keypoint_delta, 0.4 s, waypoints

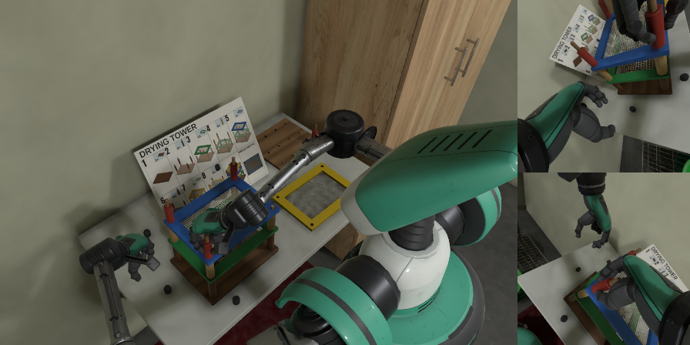R -110 893 614, -2 100 1, -92 -2 40, 14, tips 15 33 123, 24 60 125, 6 62 125, -10 43 56, -22 42 51. L -277 947 595, -1 100 0, -18 -1 -98, 46, tips 15 -16 124, 24 -77 125, 6 -77 125, -10 -40 65, -21 -39 59. Base. Camera 1139, 1 71 70, 100 -2 0

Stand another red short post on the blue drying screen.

R500504500487501505513501494t500502499i499498499m500497499r500499500l500500500 L500500500500500496501500505t500500500m500500500r500500500l500500499 B500500500
